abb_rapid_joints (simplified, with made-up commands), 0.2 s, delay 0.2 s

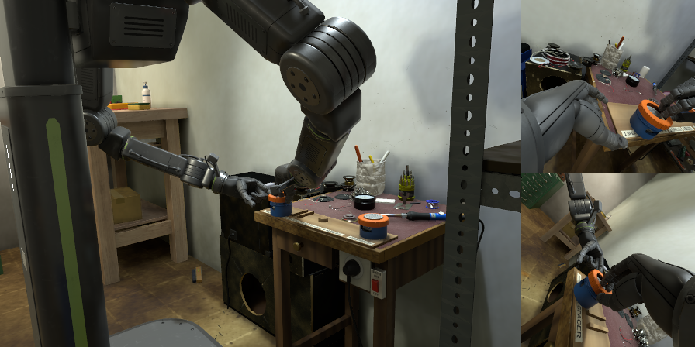R joints 22 52 -75 99 -8 14 32, 371 -89 618, 32 43 -84, 20 84 51, 9, tips 13 27 104, 20 48 105, 6 48 105, -9 36 48, -19 34 44. L joints -6 24 -39 87 -56 8 142, 382 15 585, 8 -89 -44, -100 -9 0, 45, tips 12 0 105, 13 -78 105, 5 -37 62, -8 -34 55, -18 -33 50. Torso joints 621. Base. Camera -233 -819 858, 58 79 -19, 80 -60 -4
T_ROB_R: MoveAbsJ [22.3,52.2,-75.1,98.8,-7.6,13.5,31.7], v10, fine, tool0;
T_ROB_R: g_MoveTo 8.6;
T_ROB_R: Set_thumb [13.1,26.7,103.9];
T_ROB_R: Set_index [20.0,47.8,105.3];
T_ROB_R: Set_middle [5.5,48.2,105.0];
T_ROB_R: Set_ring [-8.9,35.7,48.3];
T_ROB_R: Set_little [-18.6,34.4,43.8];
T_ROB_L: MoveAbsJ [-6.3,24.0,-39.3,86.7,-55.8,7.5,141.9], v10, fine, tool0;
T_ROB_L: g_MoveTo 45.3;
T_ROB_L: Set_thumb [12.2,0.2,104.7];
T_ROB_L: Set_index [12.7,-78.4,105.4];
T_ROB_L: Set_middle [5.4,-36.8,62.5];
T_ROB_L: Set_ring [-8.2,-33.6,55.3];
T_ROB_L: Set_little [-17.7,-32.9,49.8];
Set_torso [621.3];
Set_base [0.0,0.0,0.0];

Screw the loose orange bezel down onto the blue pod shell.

T_ROB_R: MoveAbsJ [21.8,51.7,-74.8,98.1,-7.7,13.7,31.3], v20, fine, tool0;
T_ROB_R: g_MoveTo 0.0;
T_ROB_R: Set_thumb [14.5,31.6,103.3];
T_ROB_R: Set_index [19.0,45.7,104.2];
T_ROB_R: Set_middle [5.5,46.0,104.0];
T_ROB_R: Set_ring [-8.9,35.8,48.3];
T_ROB_R: Set_little [-18.3,34.4,43.9];
T_ROB_L: g_MoveTo 45.5;
T_ROB_L: Set_thumb [11.7,0.2,104.7];
T_ROB_L: Set_index [12.6,-78.2,105.5];
T_ROB_L: Set_middle [5.4,-36.8,62.6];
T_ROB_L: Set_ring [-8.2,-33.9,54.9];
T_ROB_L: Set_little [-17.5,-32.9,50.6];
Set_base [0.1,0.0,0.0];
